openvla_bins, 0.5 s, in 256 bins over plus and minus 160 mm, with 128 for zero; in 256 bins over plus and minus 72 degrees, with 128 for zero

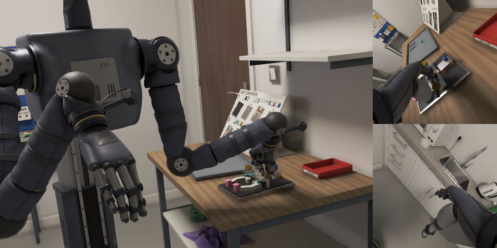R -113 137 676, 9 97 20, 60 11 -79, 96, tips 15 -12 123, 21 106 124, 4 106 125, -13 107 122, -28 104 102. L 279 169 1303, 10 97 20, 26 17 -95, 19, tips 12 -28 125, 24 -60 125, 6 -64 125, -10 -43 56, -22 -41 51. Base. Camera 524, -9 -97 -20

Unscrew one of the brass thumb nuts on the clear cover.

128 128 128 128 128 128 255 128 128 128 128 128 128 128 128 128 128 128 128 128 128 128 129 126 128 132 174 137 116 130 138 128 129 115 129 128 118 129 128 130 133 128 128 130 128 128 128
